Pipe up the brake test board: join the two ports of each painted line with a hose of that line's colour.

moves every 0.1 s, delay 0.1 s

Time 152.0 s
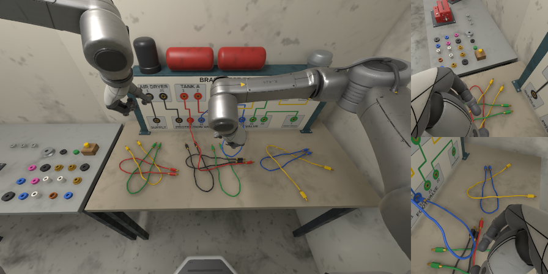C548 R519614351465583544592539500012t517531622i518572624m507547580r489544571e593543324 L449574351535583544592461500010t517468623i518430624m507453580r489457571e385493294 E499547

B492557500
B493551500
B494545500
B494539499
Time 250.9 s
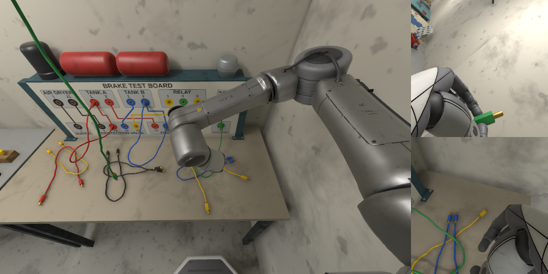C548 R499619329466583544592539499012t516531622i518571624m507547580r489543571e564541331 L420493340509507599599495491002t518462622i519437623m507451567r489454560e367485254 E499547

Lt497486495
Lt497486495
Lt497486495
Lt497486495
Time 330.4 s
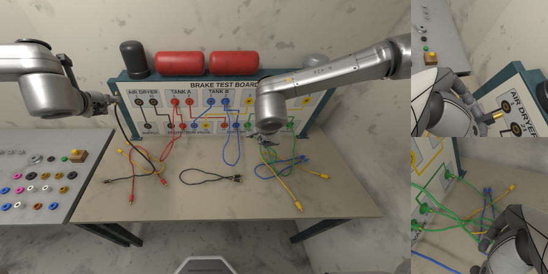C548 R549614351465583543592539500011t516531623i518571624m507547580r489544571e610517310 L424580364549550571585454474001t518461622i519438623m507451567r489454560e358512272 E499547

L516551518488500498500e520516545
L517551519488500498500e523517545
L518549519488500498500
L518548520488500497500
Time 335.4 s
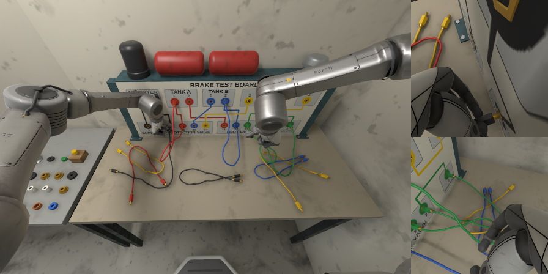C548 R549614351465583543592539500011t516531623i518571624m507547580r489544571e610517310 L453650401558573534577436506000t518461622i519438624m507451568r489454560e400557322 E499547

L499498507508494501500e506496503
L499498510503497500500e509501504
L498497513
L497497517t504468482i507530477
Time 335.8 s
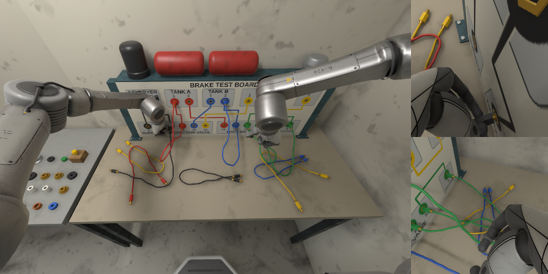C548 R549613351465583544592539500011t516531623i518571624m507547580r489544571e610517311 L453650404555571544577436506000t518461622i519437623m507451568r489454560e402555324 E499547

L497497516t504468482
L498498512t504468482
L498498504t504468482
L498498497t503475487i506524484
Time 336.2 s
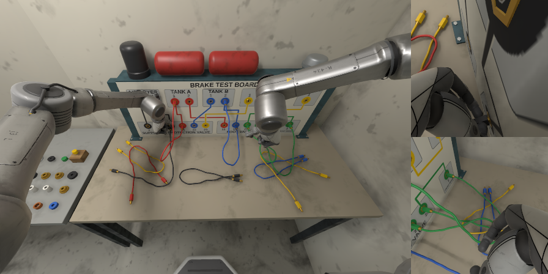C548 R549613351465583543592539500011t516531623i518571624m507547580r489544571e610517311 L453650406555571544577436506000t518461622i519437623m507451568r489454560e403556324 E499547

L498498495t501491497i502509496
Lt500501500i500499500
hold
L500498497i500499500
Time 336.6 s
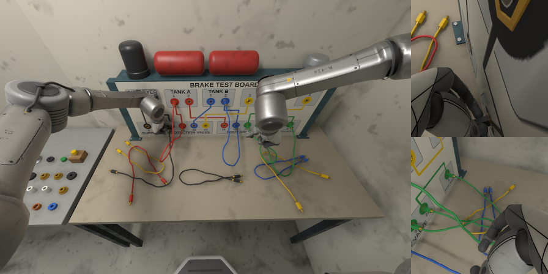C548 R549613351465583543592539500011t516531623i518571624m507547580r489544571e610517309 L453650404555570544577436506003t517462623i519437624m507451568r489454560e402555323 E499547

Lt500501500i500499500
Lt499503500i499497500
Lt499505500i499495500m500501504r500501503
Lm500502507r500502506
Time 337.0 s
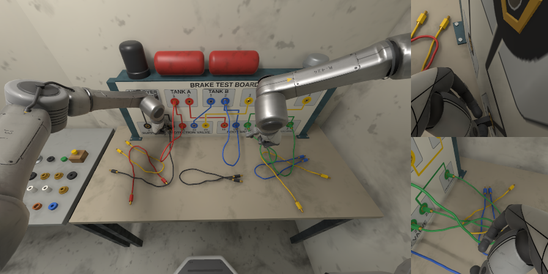C548 R549613351465583543592539500011t516531623i518571624m507547580r489544571e610517310 L453650404555570544577436506007t517465622i518433624m507451569r489454561e402555323 E499547

Lm500502508r500503507
Lm500500506r500501506
Lm500500505r500500504
Lm500500502r500500503
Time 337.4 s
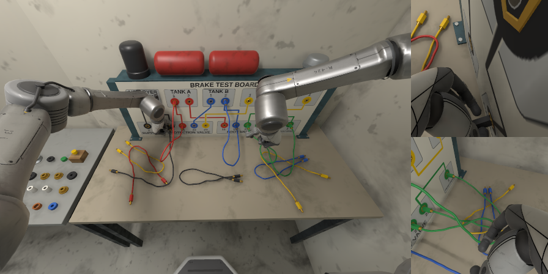C548 R549613351465583543592539500011t516531623i518571624m507547580r489544571e610517310 L453650404555570544577436506009t517467622i518431624m507453578r489456569e402555323 E499547

Lm499500502
hold
hold
Lm500500501
hold
L500499500
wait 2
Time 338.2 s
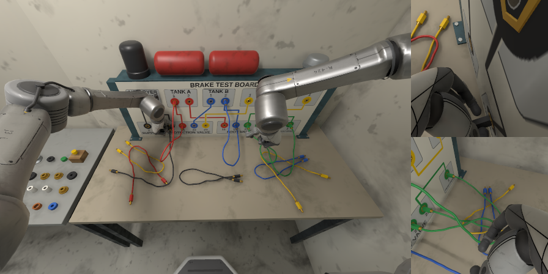C548 R549613351465583543592539500011t516531623i518571624m507547580r489544571e610517310 L453650405555570544577436506009t517468622i518431624m507453580r489457571e402555323 E499547

hold
L495491492t500501500i500499500
L489484484
L489481471501497502500
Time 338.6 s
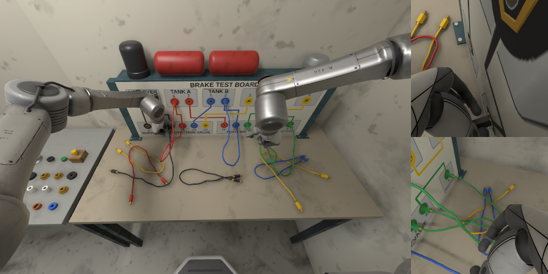C548 R549614351465583543592539500011t516531623i518571624m507547580r489544571e610517309 L452649404555570545577436506010t517468622i518430624m507453580r489457571e401554322 E499547

L491483460500493504500
L492486457500488507500
L489489460499485509500
L485492463499484509500
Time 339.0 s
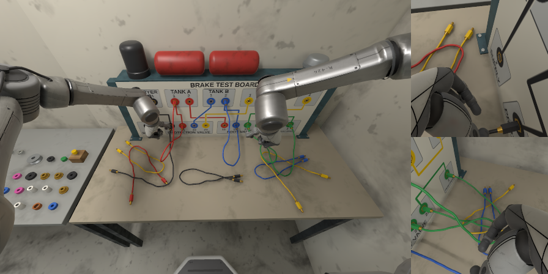C548 R549613351465583543592539500011t516531623i518571624m507547580r489544571e610517310 L447642390547572550579440512011t517468622i518430624m507453580r489457571e394542320 E499547

L481494465498483510500
L478496466498483510500
L476497469497483510500e505492502
L473500470497483509500
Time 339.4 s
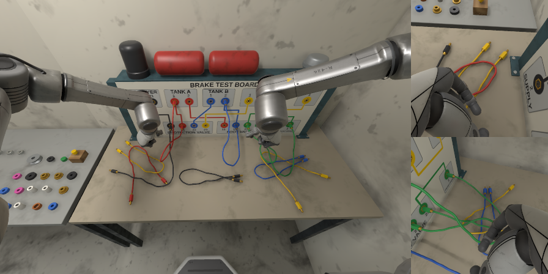C548 R549613351465583543592539500011t516531623i518571624m507547580r489544571e610517310 L437640375522578558581452534011t517468622i518430624m507453580r489457571e394535319 E499547

L471502471496482510500
L469504473496482510500
L470505476496483509500
L469507477495483509500
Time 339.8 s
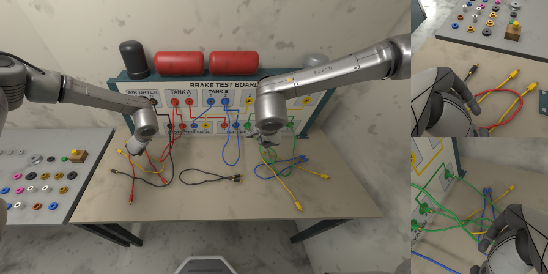C548 R549614351465583543592539500011t516531623i518571624m507547580r489544571e610517310 L424641364497582557575464555011t517468622i518430624m507453580r489457571e393536319 E499547

L469509479495483509500
L470511481495483508500
L471513483494483508500
L472515485494483508500
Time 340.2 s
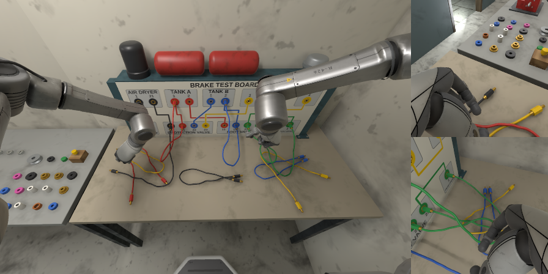C548 R549614351465583543592539500011t516531623i518571624m507547580r489544571e610517310 L412645357478584550565475572011t517468622i518430624m507453580r489457571e392539318 E499547

L475517488494483507500
L478519490494483507500
L481520492493483507500
L484522493493483506500
